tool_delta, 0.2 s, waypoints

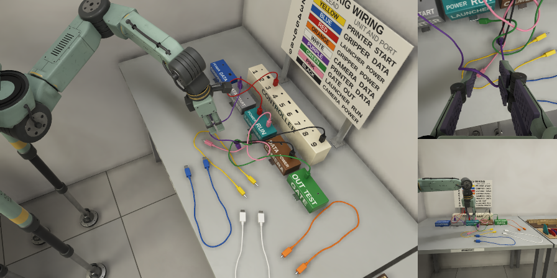R 16 750 589, 28 96 7, 22 0 -98, 36. Base. Camera 896, 0 82 57, 100 0 0

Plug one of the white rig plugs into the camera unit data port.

R499501500498507504500 B500500500
